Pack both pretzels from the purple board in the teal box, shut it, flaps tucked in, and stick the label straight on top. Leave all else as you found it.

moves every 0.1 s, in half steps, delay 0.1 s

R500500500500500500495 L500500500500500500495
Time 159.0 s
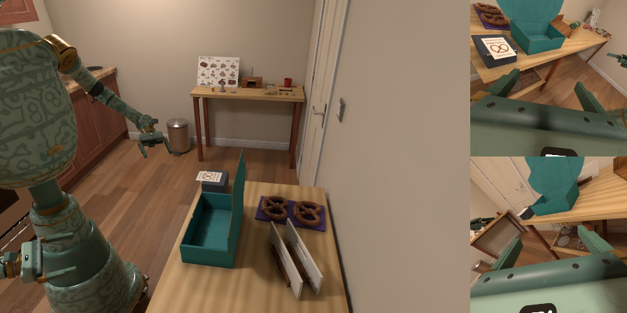C532 R371675391585519549544527414110e269621380 L404667523547539421418485444110e322601574

R506474489497496503500 L506476485503504499500
R516436474492492505495 L516442461506510500494
R523412462487490506500 L526420446511512500500
R524404458485488505495 L529412440513514500495
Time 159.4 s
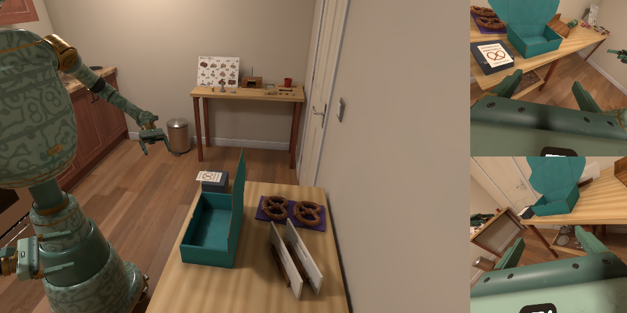C532 R373666387582524552546525415100e267619375 L406660518543541420416486447099e323598577

R524402458485488505500 L527412439513514500500
R525402460486488508495 L527412439511514500494
R525402460486488508500 L526412441509514499500
R524404458487488506495 L526412441511514500495
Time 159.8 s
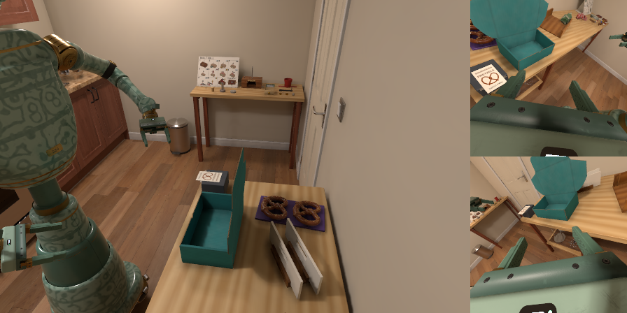C532 R379643378575535556553518417090e268604350 L413639503535549420411491456088e343579587

R524404458487488506500e528438429 L526412441511514500500
R524402458487488506495 L527410444511514500494
R524402458487488506500 L526412446511514500500
R523402460486488508495 L525412445511512500495
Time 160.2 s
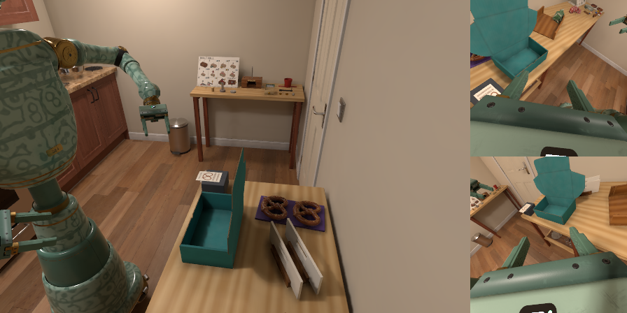C532 R384623369568544558560512421080e275589335 L418621491527556421406495465077e358567586

R523400460486488508500 L525412443510512502500
R524402458487488506495 L527412444512512502494
R524402458487488506500 L527412444511514500500
R522402457487488506495 L527412444511514500495
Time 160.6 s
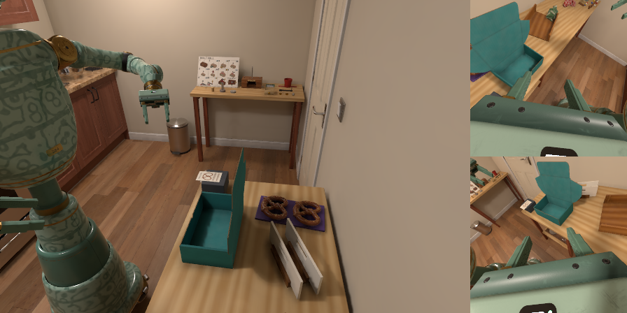C532 R388605361561552559565508425070e281578328 L423604481520562424404497472066e366573581

R522402457487488506500 L527412444511514500500
R522402457487488506495 L525412443511514500494
R524400458487488506500 L525410443511514500500
R524400458486488508495 L527410444511514500495
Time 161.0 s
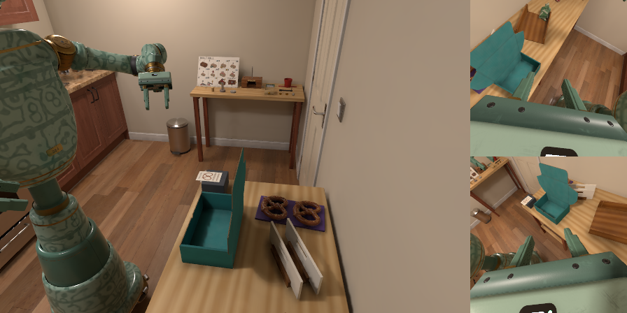C532 R393584352553561559572504431060e292570324 L429586469512568428402499483055e383574568

R524402458486488508500 L526412446511512500500
R522400459485488505495 L525412445511512500500
R522400459485488505500 L517434459509510499500
R522400459487488506500 L507468481
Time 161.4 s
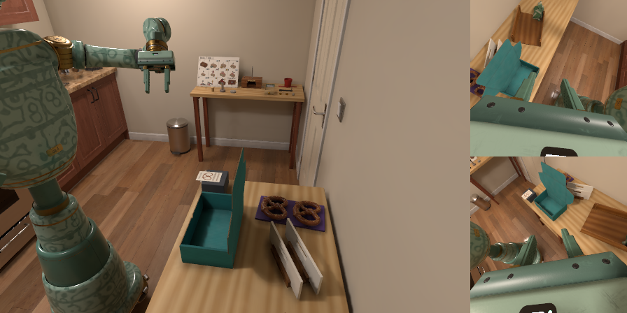C532 R398563343544570556578501437050e309562323 L435568457505574433400500492050e398564551

R517424472490492505500
R507462492
R500492500
hold
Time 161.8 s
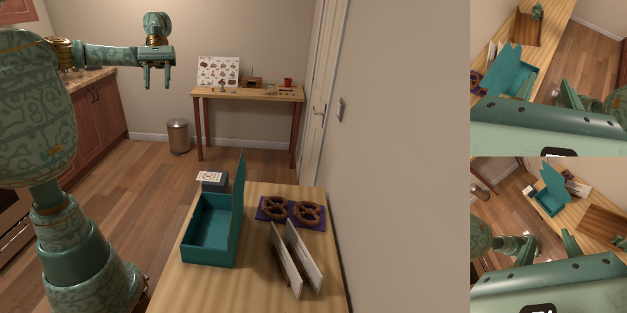C532 R401551338539574554581500441050e321550325 L436566456505575434400500493050e401560547

hold
R500498500
hold
hold
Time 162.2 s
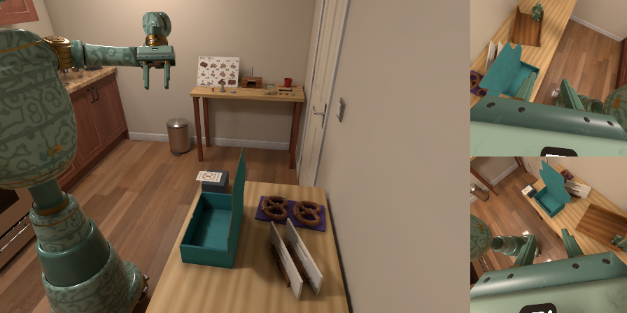C532 R401551338540574554581500441050e321550325 L436566456505575434400500493050e401560547

L499500502
hold
hold
hold
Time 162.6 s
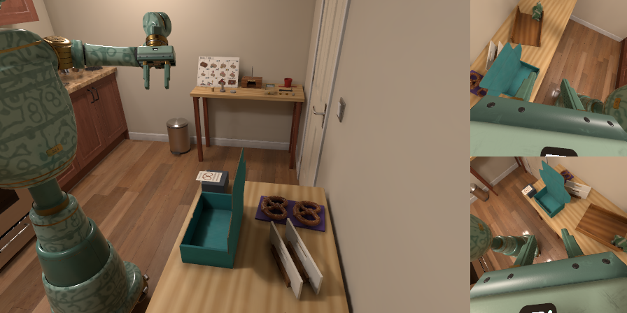C532 R401551338540574554581500441050e321550325 L436566456505575434400500493050e400560547

hold
B502503500
B505507499
B508511499
B512516499
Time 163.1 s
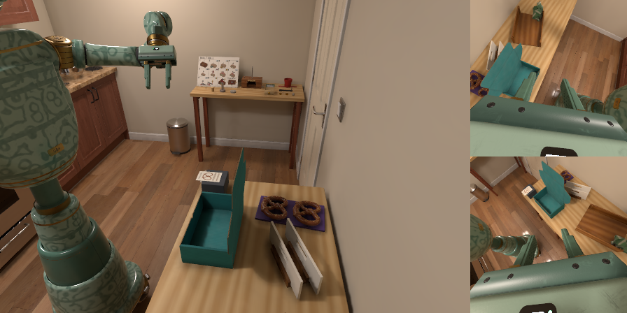C532 R402551339540574554580500441050e322550326 L437566457505575434400500493050e402560548

B515521499
B518524498
B521527498
B523531498
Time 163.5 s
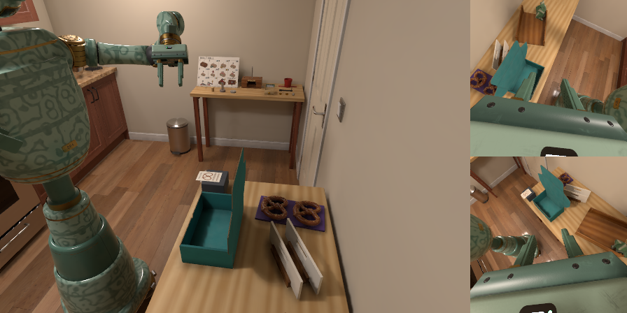C532 R411551346540574554580500440050e330550333 L446566464504575434400500494050e410560554

B524534497
B526536497
B527537497
B528537497
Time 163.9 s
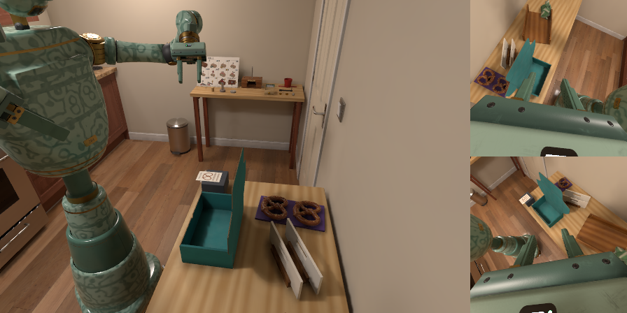C532 R425551356540574554580500440050e343550343 L461566474504575433400500494050e425560564

B528537497
B528538498
B527537498
B526535498
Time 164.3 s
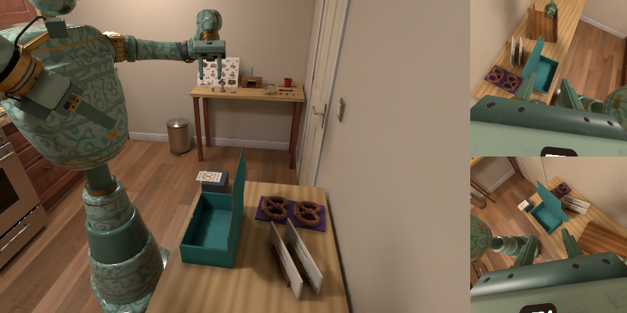C532 R440551367541574553579500439050e358550355 L477566484503575434400500495050e442560575

B524533497
B522530497
B520527498
B517523499
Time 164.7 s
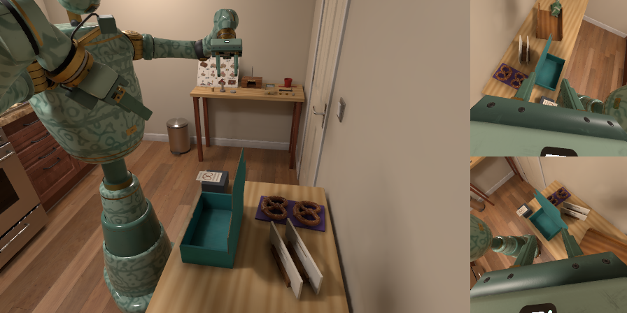C532 R454551377541574553579500438050e373550367 L492566494503575433400500496050e459560586

B514519499
B511515499
B508510499
B504505499
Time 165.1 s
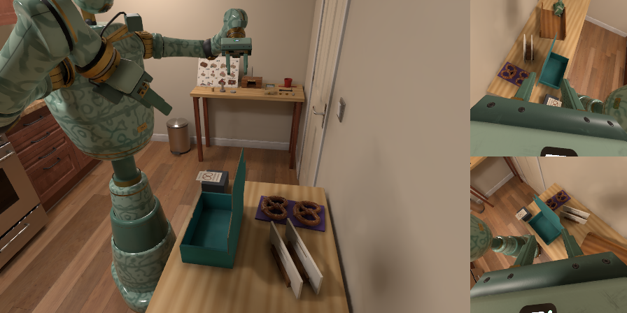C532 R461551382541574553579500438050e380550372 L499566499502574433400500496050e466560591

hold
hold
hold
hold
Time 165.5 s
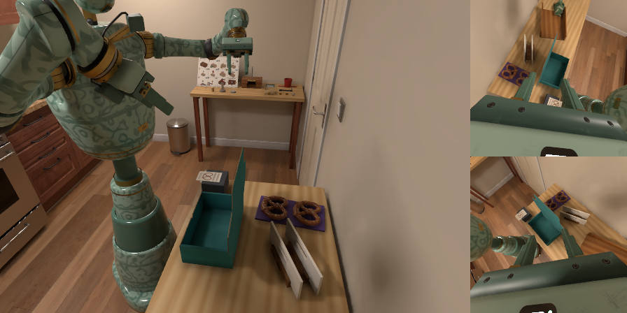C532 R460551381541574553579500438050e380550372 L499566499503575433400500496050e467560591

hold
hold
hold
hold
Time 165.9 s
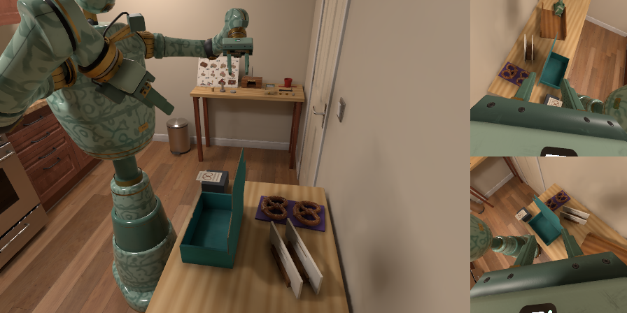C532 R461551382541574553579500438050e380550372 L499566499503575433400500496050e467560591

hold
hold
hold
R500502500 L500502500
R498508499e498506499 L498508499e499506502
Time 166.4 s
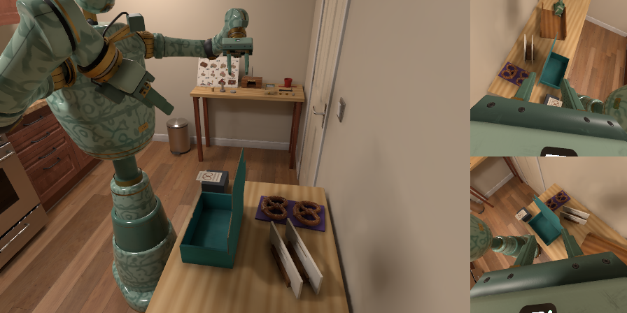C532 R461551382541574553579500438050e380550372 L499566499503575433400500496050e467560591

R497516501e496512499 L498516499e500512504
R499524502e496520499 L499524502e500518504
R500528500e497526497 L499528502e500524504
R500534500e497530497 L500532500e501530503
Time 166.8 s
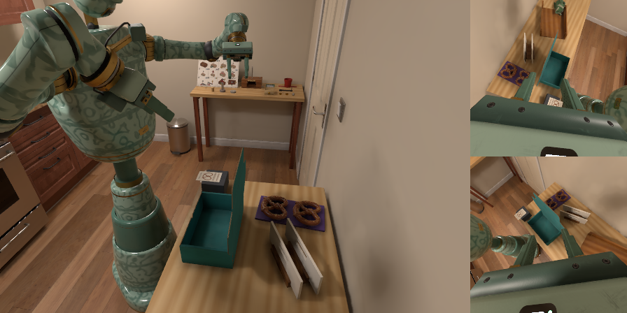C532 R461556381541574553579500438050e379554371 L499571499503575433400500496050e467564592

R500542500e495536496 L498542499e501536503
R500544500e495538496 L498544499e500538504
R498540499e497538497 L500542500e502538505
R497542501e499542497 L499542502e503540503
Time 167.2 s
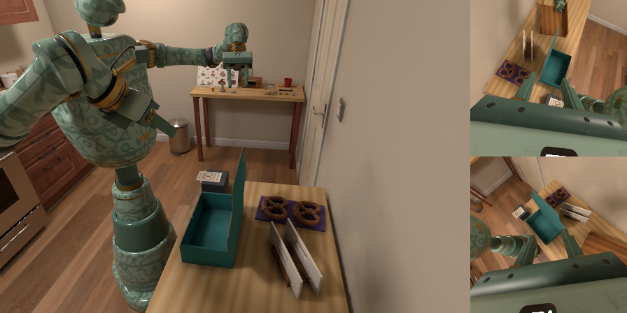C532 R461565381541574553579500438050e378562371 L499581499503575433400500496050e467572592

R499540502e499542497 L499540502e504540501
R500538500e501538498 L500538500e504538501
R500538500e501538498 L500538500e504538501
R500538500e501538498 L500536500e504538501
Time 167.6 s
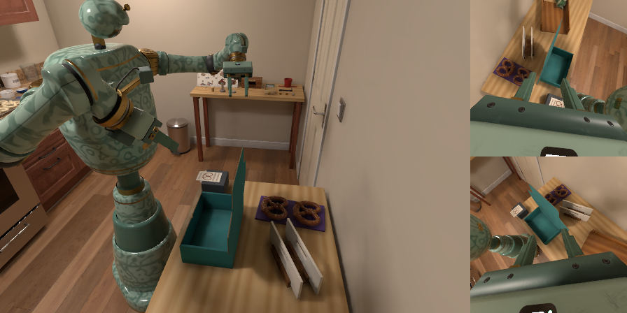C532 R461573381541574553579500438050e378568370 L499588499503575433400500496050e468579593

R499536502e501536498 L500536500e504536501
R497534501e499534497 L499534502e504534501
R498532499e499534497 L497532501e504532501
R500534500e501534496 L498534499e506534502
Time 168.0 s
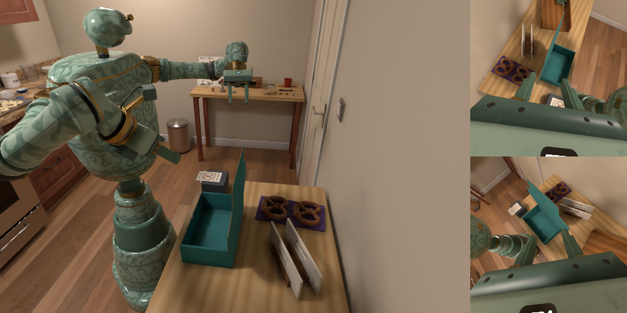C532 R461581381541574553579500438050e378576370 L499596499503575433400500496050e468586593

R500540500e501540496 L500540500e506538502
R500542500e501542496 L500542500e506542502
R500538500e501540496 L500540500e506540502
R499538502e501540496 L499540502e506540502
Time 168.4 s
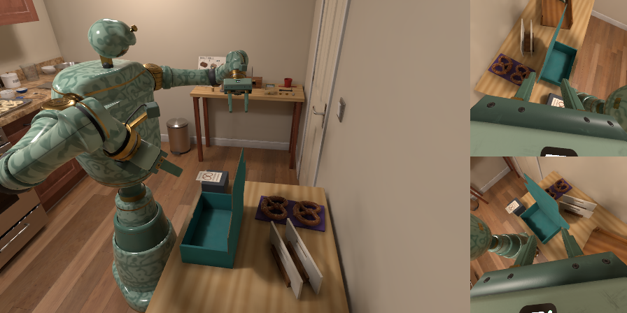C532 R461589381541574553579500438050e378585369 L499604498503575433400500496050e469594594

R499538502e500540496 L499538502e506540502
R500540500e501540496 L500538500e506540500
R500538500e501538496 L498536499e506538500
R498534499e501536496 L500534500e508536501
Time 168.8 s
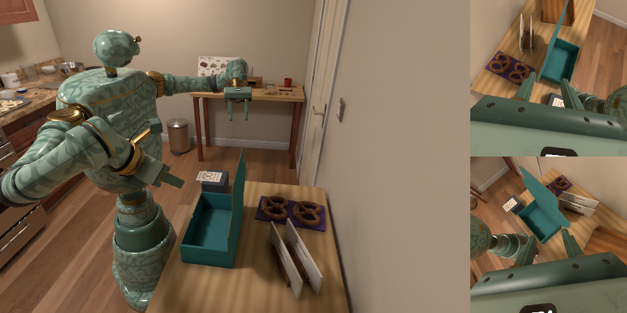C532 R461598381541574553579500438050e378593368 L499613499503575433400500496050e470603594

R497536501e502540494 L500538500e508540501
R499542502e502544494 L500542500e508544501
R500540500e502544494 L500540500e508542501
R500542500e502544494 L499542502e508544503
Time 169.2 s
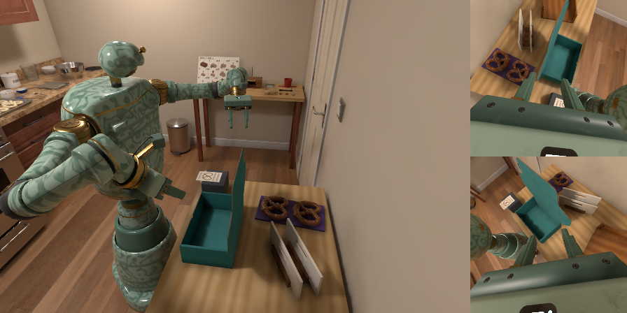C532 R461606381541574553579500438050e378602367 L499621498503575433400500496050e472612595

R499542502e502544494 L497542501e508544503
R499540502e502542494 L498540499e508542501
R498538499501500503500e502540494 L500540500501500503500e508540501
R498538499e502540494 L500538500e510538502
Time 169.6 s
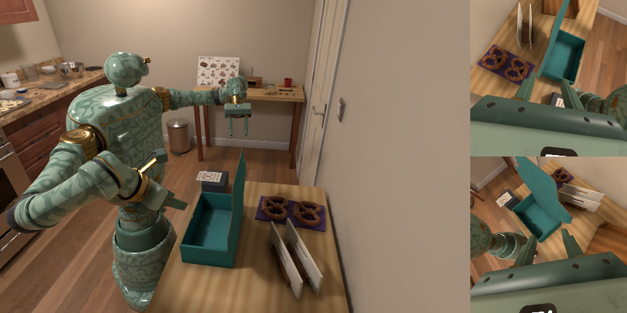C532 R461615381541574553579500438050e378611366 L499630499503575433400500496050e474621595

R500540500500500500500e500544494 L500540500500500500500e509542503
R499542502e500546494 L497542501e509546503
R499542502e500546494 L499542502e509546503
R500544500e500546494 L500544500e510546502
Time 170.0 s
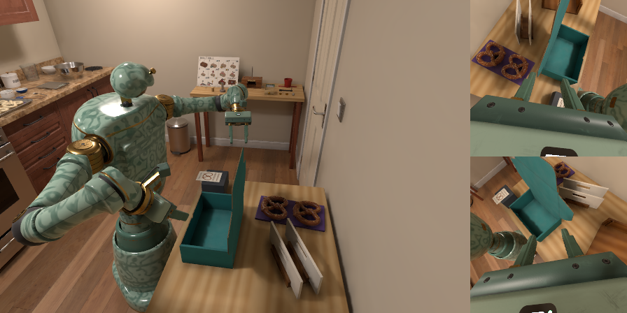C532 R461624381541575553578501438050e378621364 L499639499502575434400500496050e476630596

R500542500e500546494 L500544500e510546502
R498542499e500546494 L498542499e510546502
R497538501e500544494 L497538501e510542502
R497538501e500542494 L497538501e510542502
